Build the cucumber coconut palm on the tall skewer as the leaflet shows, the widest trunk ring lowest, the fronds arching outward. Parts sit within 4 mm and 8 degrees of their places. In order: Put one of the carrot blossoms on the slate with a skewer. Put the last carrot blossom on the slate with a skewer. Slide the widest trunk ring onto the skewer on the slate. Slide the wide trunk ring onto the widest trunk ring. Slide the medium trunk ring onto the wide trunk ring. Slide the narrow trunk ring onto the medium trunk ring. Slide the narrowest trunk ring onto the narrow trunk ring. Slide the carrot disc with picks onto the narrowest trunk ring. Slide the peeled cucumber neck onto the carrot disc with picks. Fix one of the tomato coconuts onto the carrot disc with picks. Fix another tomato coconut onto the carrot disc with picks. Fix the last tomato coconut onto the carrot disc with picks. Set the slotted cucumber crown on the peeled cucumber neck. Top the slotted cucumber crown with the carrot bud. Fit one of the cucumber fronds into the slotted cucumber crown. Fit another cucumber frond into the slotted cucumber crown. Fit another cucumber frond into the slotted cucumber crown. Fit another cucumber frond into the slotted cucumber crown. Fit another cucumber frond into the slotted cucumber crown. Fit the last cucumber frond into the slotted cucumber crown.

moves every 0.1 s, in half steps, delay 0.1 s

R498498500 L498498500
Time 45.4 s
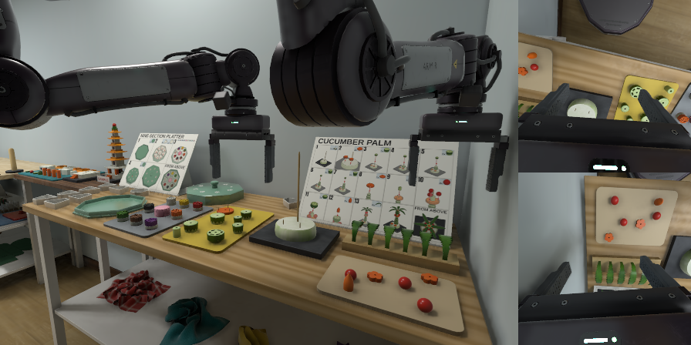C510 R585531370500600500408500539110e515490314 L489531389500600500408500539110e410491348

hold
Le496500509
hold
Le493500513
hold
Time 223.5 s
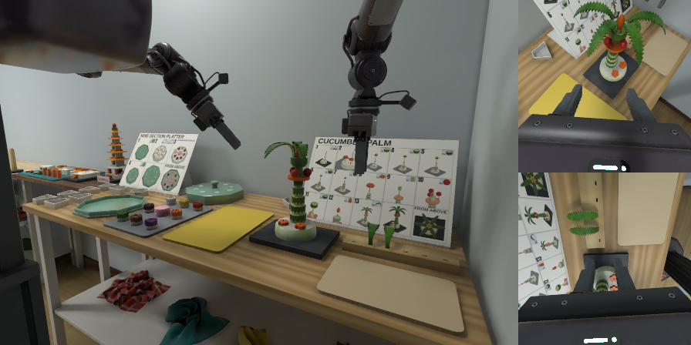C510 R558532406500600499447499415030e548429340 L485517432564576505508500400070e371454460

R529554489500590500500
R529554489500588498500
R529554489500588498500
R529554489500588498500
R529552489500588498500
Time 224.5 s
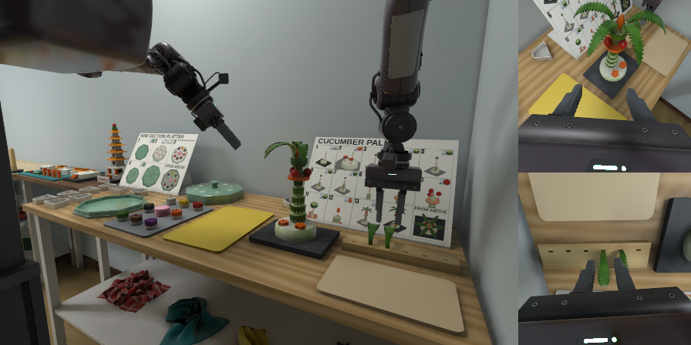C510 R574559401499600500411500546030e548442348 L485517431564577505508500400070e371454460

R498500498500504500500
hold
hold
R498508500
R500520502500498498500
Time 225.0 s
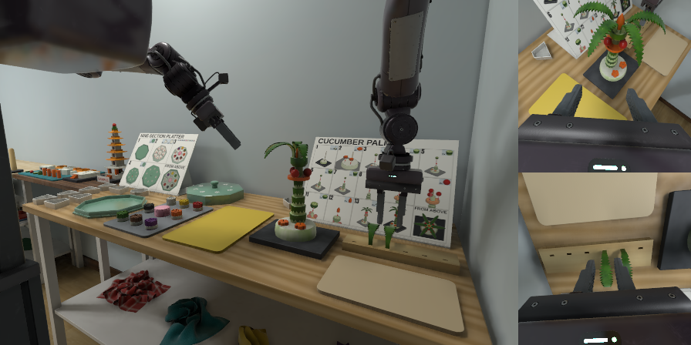C510 R574560401499600500413499550030e548443349 L485517432564576505508500400070e371454460

R504528509
R509526516
R512518523502500498500
R511508525
R512500523
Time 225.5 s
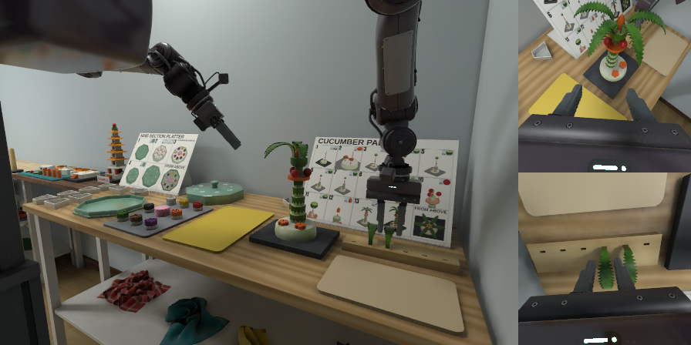C510 R577567405500600500413500549030e546447356 L485517432564577505508500400070e371454460

R508498520
R504498511
hold
hold
R496496497500500500493
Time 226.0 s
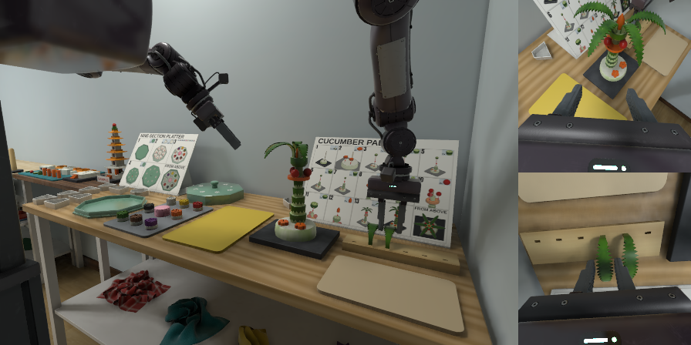C510 R579567409500600501413500549030e545449361 L485517432564577505508500400070e371454460

hold
hold
hold
hold
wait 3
R498484498
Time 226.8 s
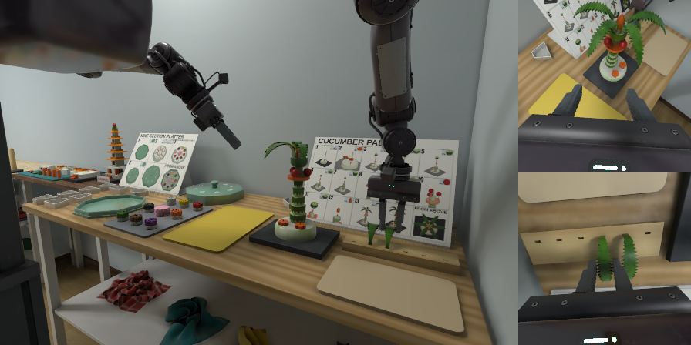C510 R579567409500600501413500549025e545449360 L485517432564577505508500400070e371454460

R498468498e504480499
R496450497500498498500
R494438499500492500500
R488442500500468500500
R483454503500444500500
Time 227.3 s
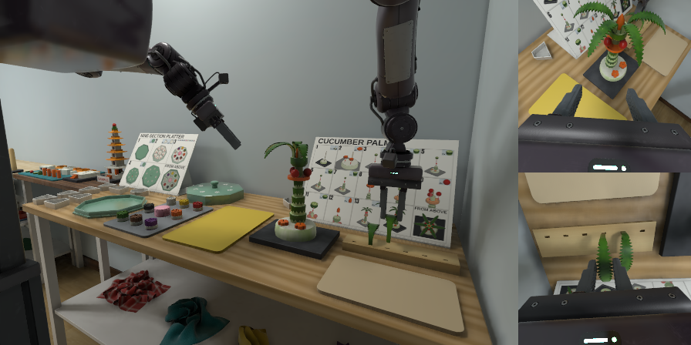C510 R579558409500600501412500547025e547443356 L485517431564576505508500400070e371454460

R479462504500426500500
R475464505500414500500
R475466503500410500500e502472500
R475466503500408500500e502478500
R475464503500408500500e503490495
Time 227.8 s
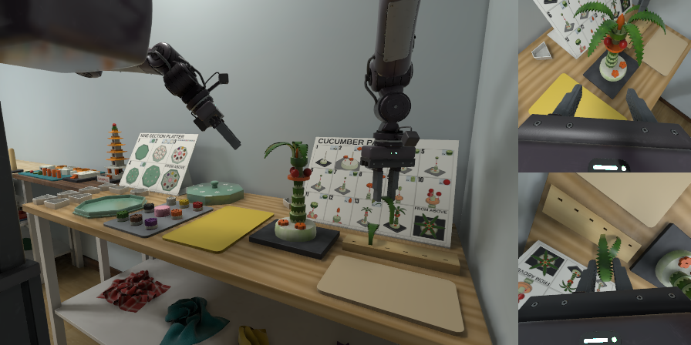C510 R573547410500600501402500478025e548436352 L485517432564577505508500400070e371454460

R473466503500410500500e499488494
R473466503500410500500
R475466503500408500500
R475466503500408502500e500494500
R475466505500410502500
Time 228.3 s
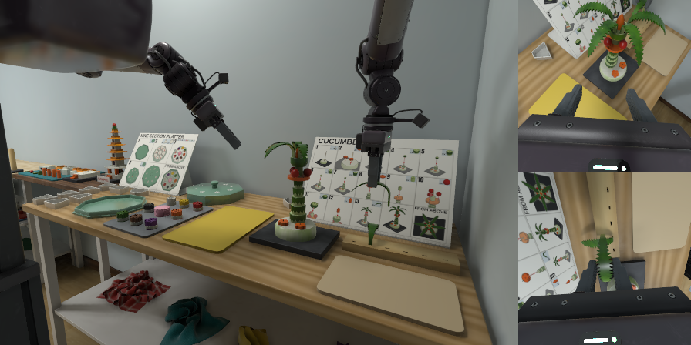C510 R567538411499600501454501411025e548431348 L485517431564577505508500400070e371454460

R473466503500410500500
R475464503500408500500
R475464503500408500500
R475466505500408502500
R475466503500408502500e498480510
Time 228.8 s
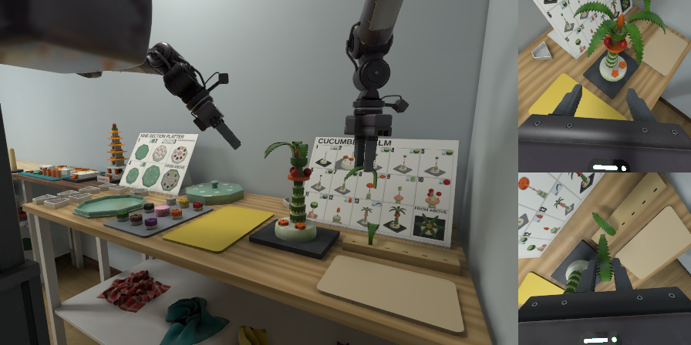C510 R561529413498600500538500408025e548428346 L485517431564577505508500400070e371454460

R475466503500410500500e498480510
R475466503500410500500e498482510
R473466503500408502500e498484512
R475464503500408502500e498484508
R475466503500410500500e496480507
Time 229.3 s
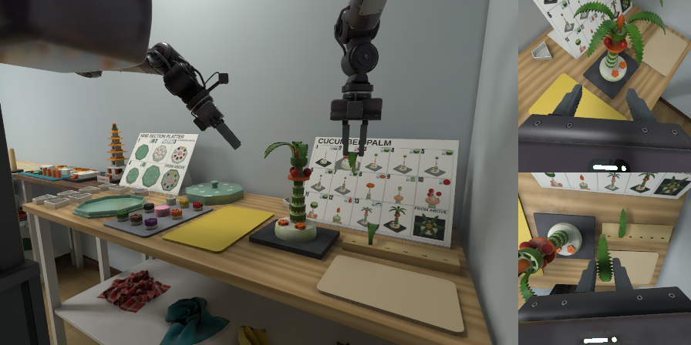C510 R555520414499600498595501470025e548424347 L485517432564577505508500400070e371454460

R475466503500410500500
R475464505500408500500
R473466505500408500500
R470470506498412500500
R458478516498424500500
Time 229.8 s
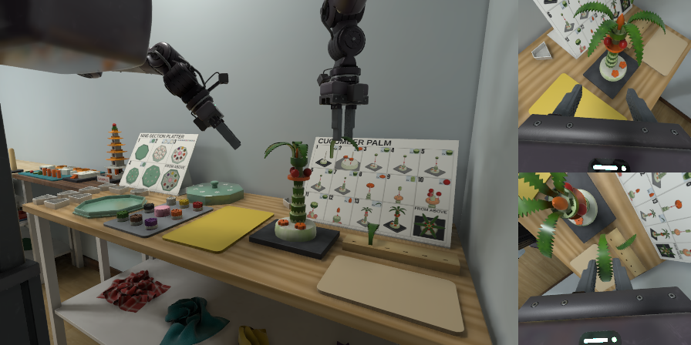C510 R548511415501600498584500554025e547419346 L485517432564577505508500400070e371454460

R448488526500442500500e495480536
R453496523500466500500e492480539
R466500516500484500500e494488529
R482500507
R492500498500500502500
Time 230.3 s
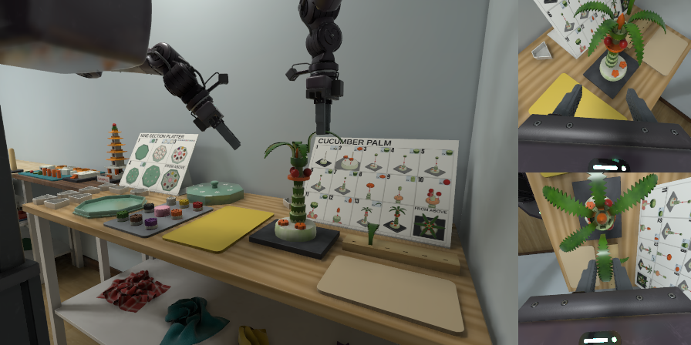C510 R538509421503600498551500586025e546415353 L485517432564577505508500400070e371454460

hold
hold
R495502503502500498500
R493508507504498499500
R493514505
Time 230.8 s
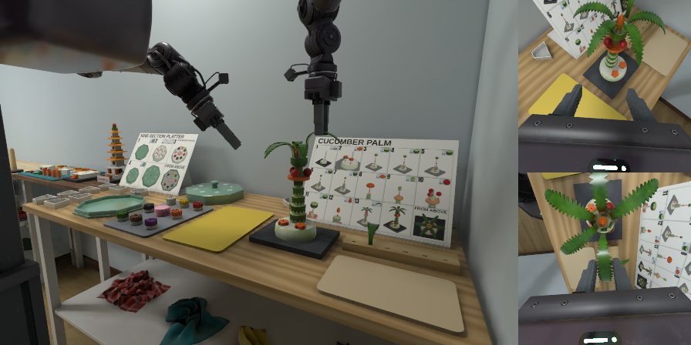C510 R537509421502600498551500586025e546415353 L485517431564577505508500400070e371454460

R496516501
R496516499
R496516497
R498514498
R498512498
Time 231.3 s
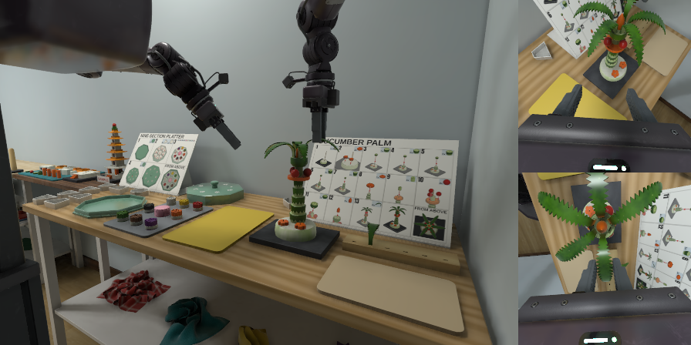C510 R536514422502600499550499586025e546417354 L485517432564577505508500400070e371454460

hold
hold
hold
hold
R496498499500500498505
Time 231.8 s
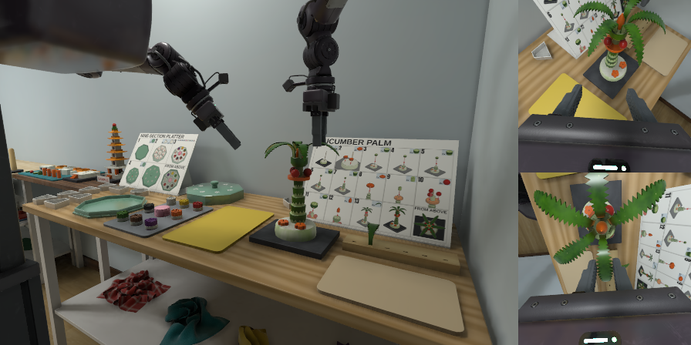C510 R536516422502600499550499586025e546418355 L485517432564576505508500400070e371454460

hold
hold
hold
hold
hold
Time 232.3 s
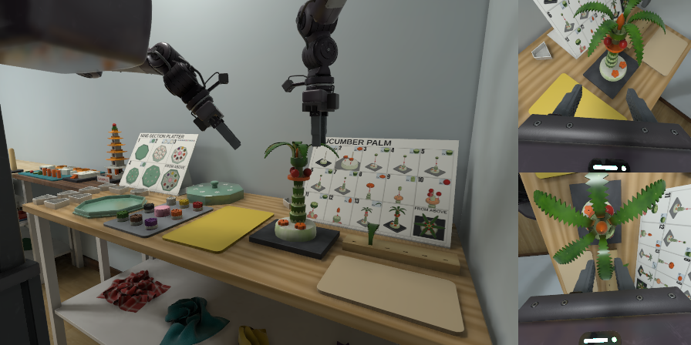C510 R536516422503600500550499586030e546417355 L485517432564577505508500400070e371454460

R498492498
R498478498
R498464500500502500500
R500454502500506500500
R506462509500520500500
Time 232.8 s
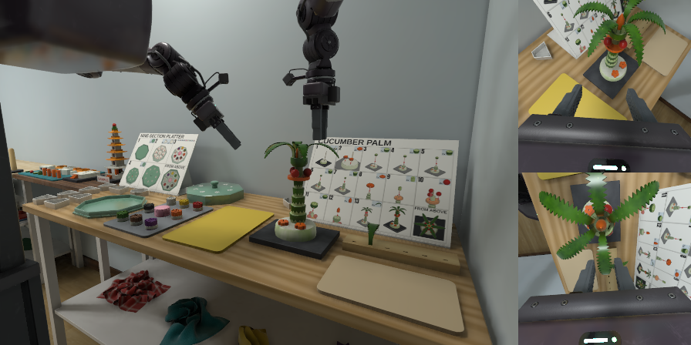C510 R537510422503600500551499586030e546416354 L485517431564577505508500400070e371454460

R517486516500538502500
R529508526502558502500
R540520537502576500500
R545524540502584500500e493508545
R545526542504588501500
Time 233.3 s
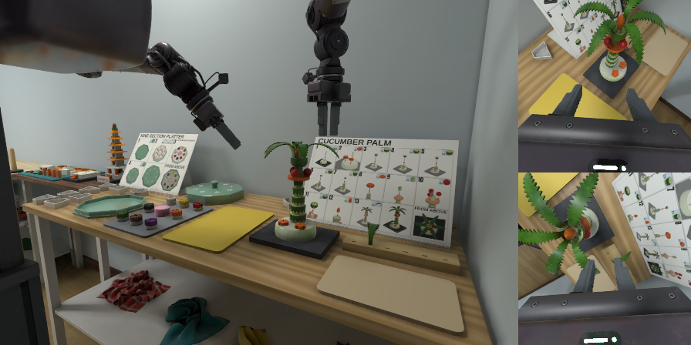C510 R545510429501600499587500549030e546417358 L485517432564577505508500400070e371454460

R545524542504590499500
R545524542504588499500
R545524540504588499500
R547526540503590496500
R545526538503590496500
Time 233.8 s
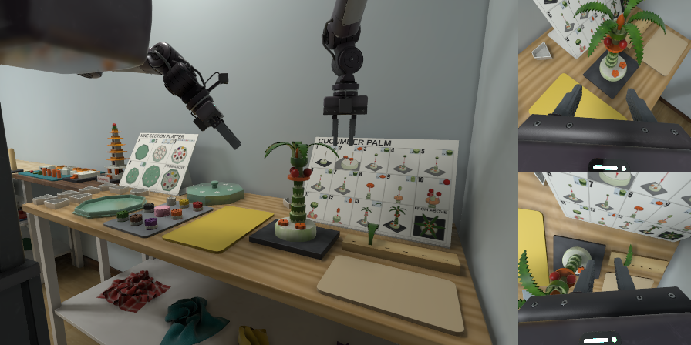C510 R558518441501600502594500467030e543422370 L485517432564577505508500400070e371454460

R542526535503588496500
R536528522503588496500
R527530507503588496500
R520532490503588495500
R511534474501590494500e498528502
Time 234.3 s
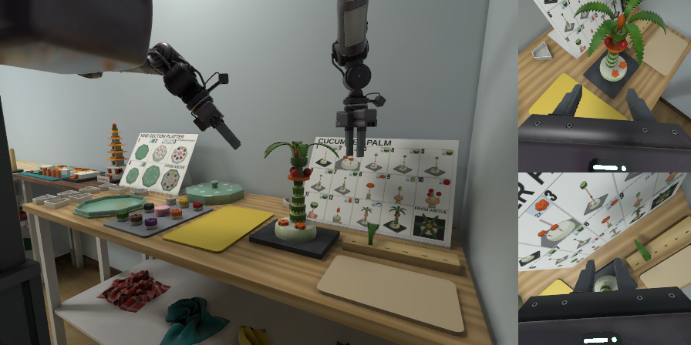C510 R569527448504600501538499407030e539432381 L485517432564577505508500400070e371454460

R504536460501590496500e505524493
R496538450501588496500
R493540444499590496500
R492540439499590496500
R490540439498588498500
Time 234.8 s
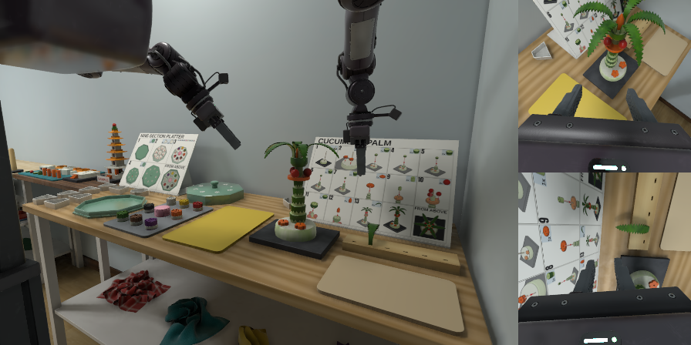C510 R570538436507600496455499411030e542439375 L485517431564577505507500400070e371454460

R490540439498590498500
R489540441498590498500
R489540441496590497500
R489540441496590499500e500522480
R489538443498588500500e502520478
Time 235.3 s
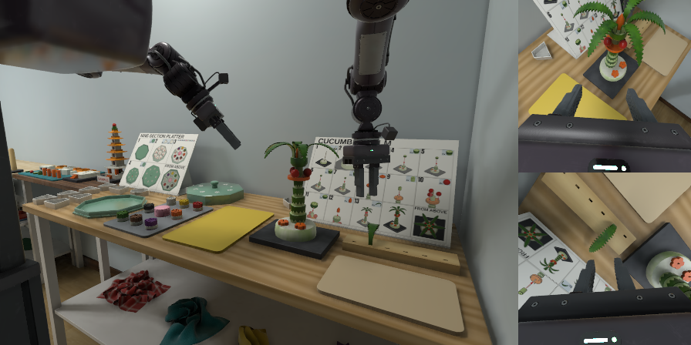C510 R568549420502599489403499475030e544447365 L485517431564576505508500400070e371454460

R489536445498584500500e501522474
R490534449498578500500e500522478
R492526460498562500500
R493518474498542502500
R495508485500522502500
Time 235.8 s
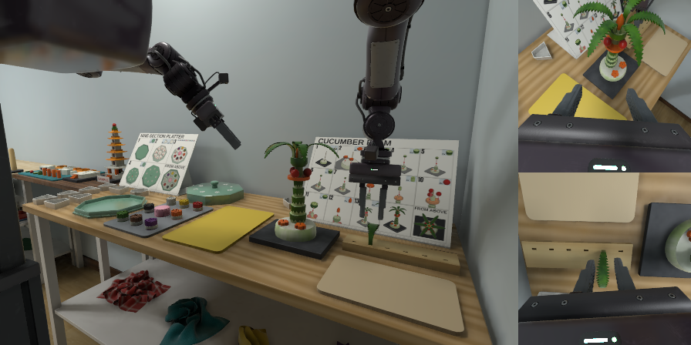C510 R566559407494599488410500543030e545451357 L485517431564576505508500400070e371454460

R495500495500508500500
R496498497
hold
hold
R498508500
R500520500500500498500
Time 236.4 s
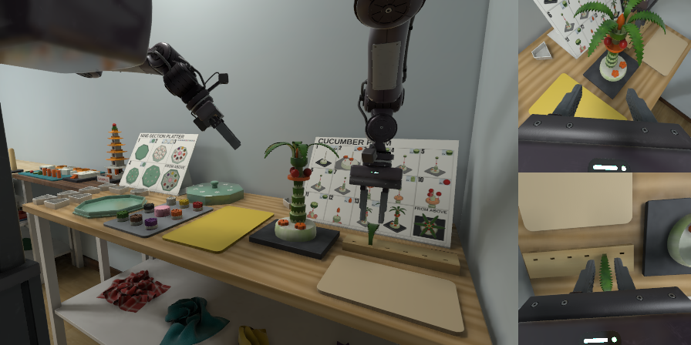C510 R566560406493599488413499549030e545452356 L485517432564576505508500400070e371454460

R503528507
R507528514
R510520520
R513508525
R511500525
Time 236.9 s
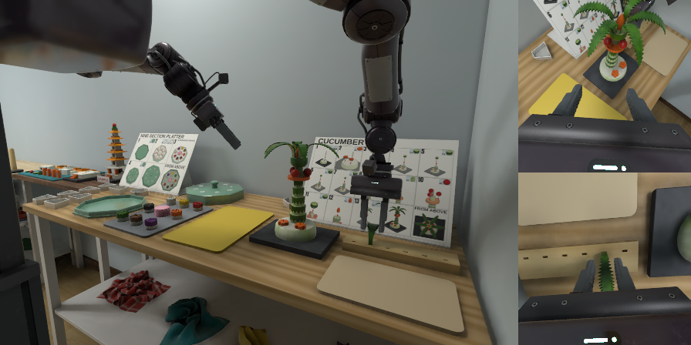C510 R568567409493599488413500549030e542457363 L485517432564577505508500400070e371454460

R508498520
R504498509
hold
hold
R496496497500500500493
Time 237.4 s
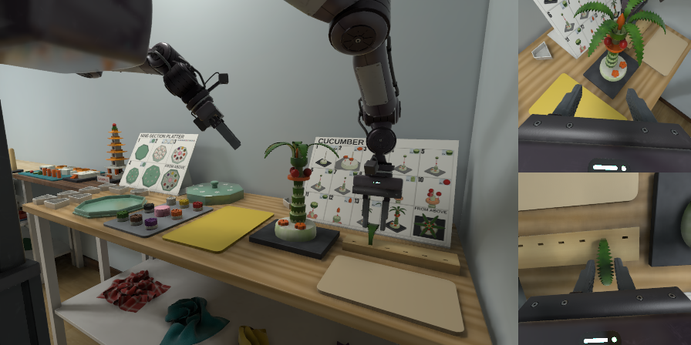C510 R570567413493599488413500549030e539458370 L485517432564577505508500400070e371454460

hold
hold
hold
hold
hold
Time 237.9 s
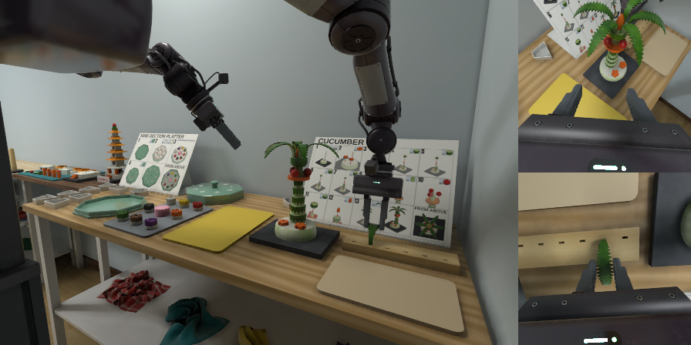C510 R571567413493599488413500549025e539458370 L485517432564576505508500400070e371454460

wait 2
R496484499
R496468499
R496450497
R494434499500502498500
R486422509500510498500
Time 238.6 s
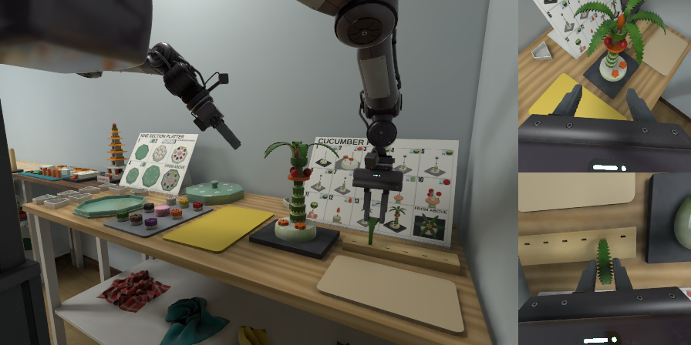C510 R570561414493599488413500549025e542455367 L485517432564577505508500400070e371454460

R476418520500516500500e511460494
R467410530500522500500e509448504
R462404535500526500500e508444512
R457408540500528500500e504446521
R454412546500528500500e497448526
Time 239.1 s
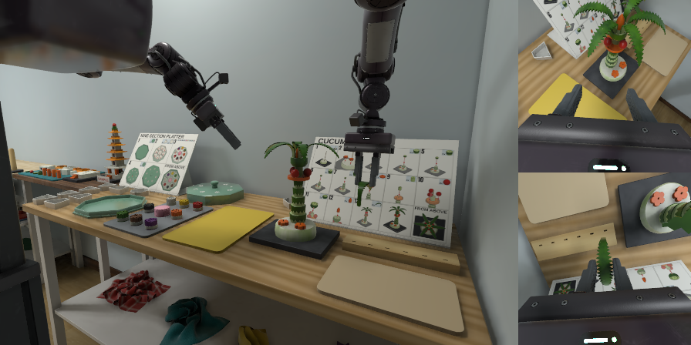C510 R564538420492599490422500563025e546442362 L485517432564576505508500400070e371454460

R451416551500526500500e491448535
R447418553500526498500e488444540 Le502498500
R445424552500526498500e483444544
R442430545500526500500e482448539
R438448526500520500500e485452524
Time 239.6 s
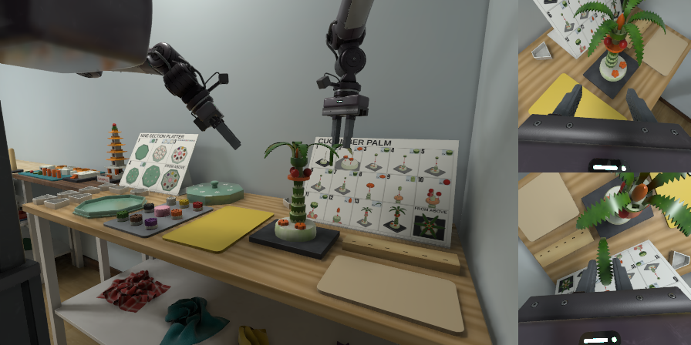C510 R551516434491599493441501580025e544427369 L485517432564577505508500400070e371454460

R436470502500514500500e493464505
R447488487e499484494
R464498485500502500500
R482502490
hold
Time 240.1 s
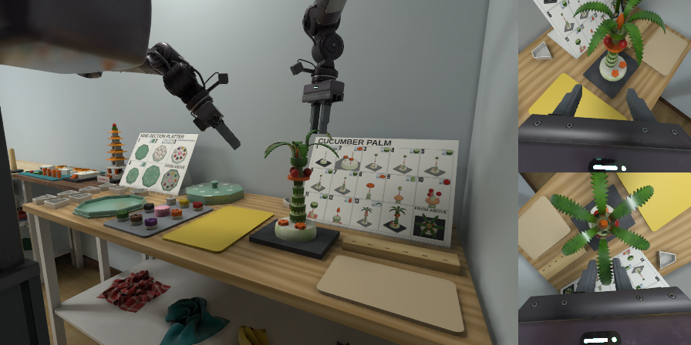C510 R537509436491599494450501587025e543419369 L485517431564577505508500400070e372454460

R496498499
hold
R496498497
R493504496502500500500
R491510496
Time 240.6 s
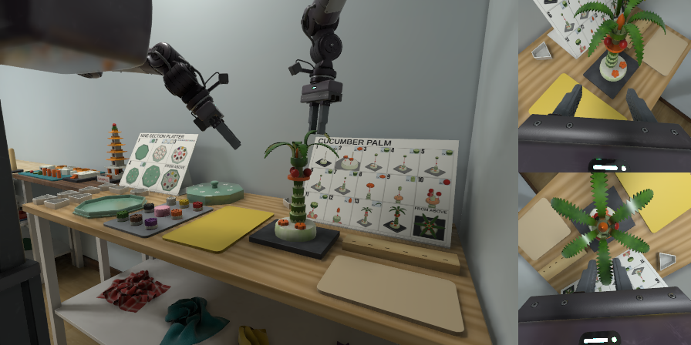C510 R537509436491599493450501587025e543419369 L485517432564576505508500400070e371454460

R493514496502500500500
R496514497
R498516498
R498516500
R496514499
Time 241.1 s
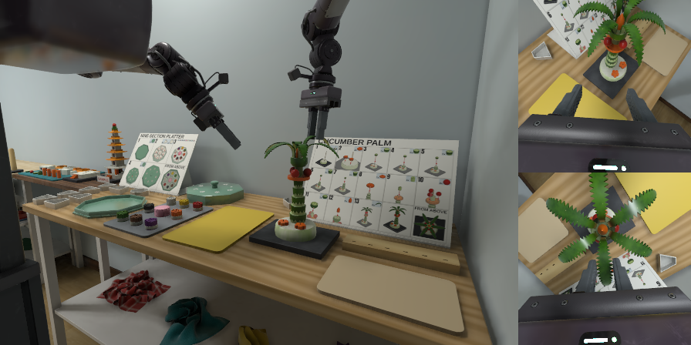C510 R536513435490599495450500587025e544421368 L485517431564577505508500400070e371454460

R496512499
hold
R496500497
hold
hold
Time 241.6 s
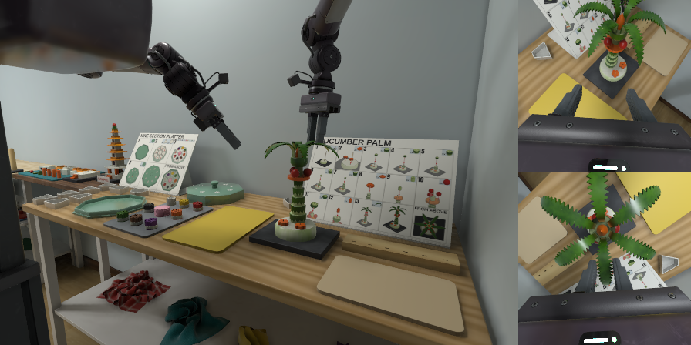C510 R536516435490599495450500587025e544422369 L485517432564577505508500400070e371454460

R498498498500500500505
hold
hold
R496498499
R496496499
R496484499
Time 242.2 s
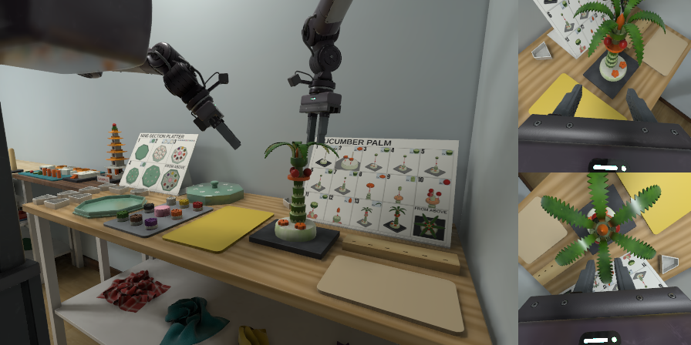C510 R536516435490599495450500587030e544422368 L485517432564577505508500400070e371454460

R498472498
R501456496500498500500
R509448496500494500500
R533460490500486500500e496478501
R558480483500476500500
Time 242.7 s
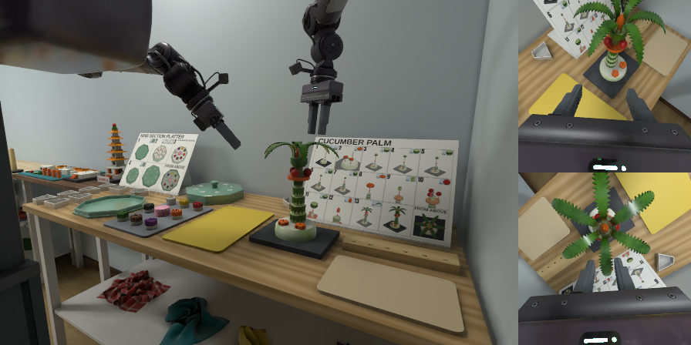C510 R537507435490599495448500586030e544419367 L485517431564576505508500400070e371454460

R582496480500466500500
R595508474500460500540
R597524475500458498500
R591540475500458498500
R578544477500460498500e491514535
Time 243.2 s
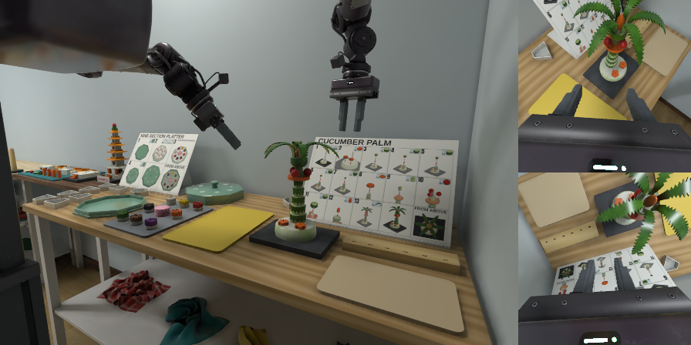C510 R560508430492599492424499565030e544418367 L485517431564577505508500400070e371454460

R565542482500466498500
R545530489500476498500
R526518491500486498500
R509506494
hold
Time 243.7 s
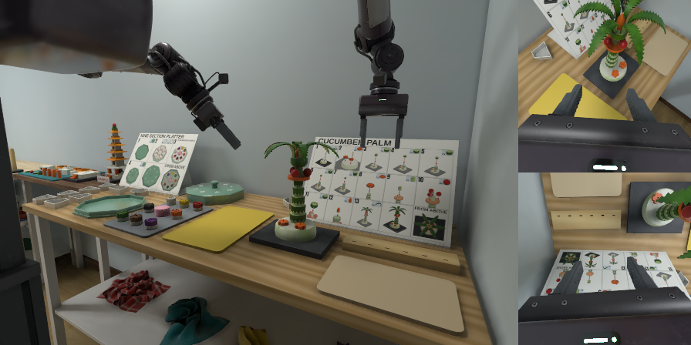C510 R576518426495599490409499542070e542422373 L485517432564577505508500400070e371454460

hold
hold
hold
hold
hold
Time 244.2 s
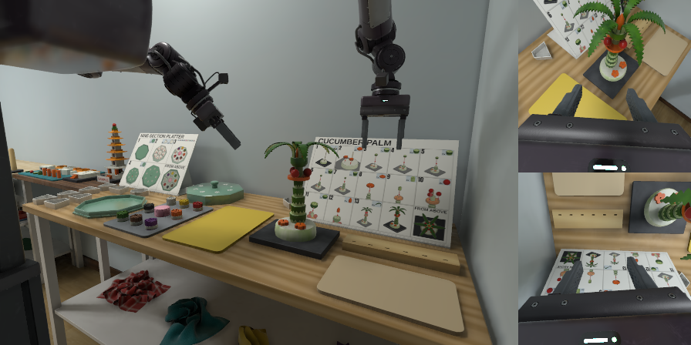C510 R577518426495599490409500542070e542422372 L485517431564576505508500400070e371454460

hold
hold
hold
hold
hold
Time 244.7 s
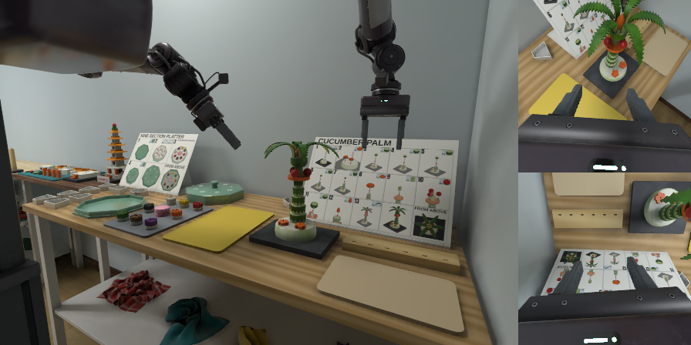C510 R577518426495599490409500542070e542422372 L485517432564577505508500400070e371454460

done
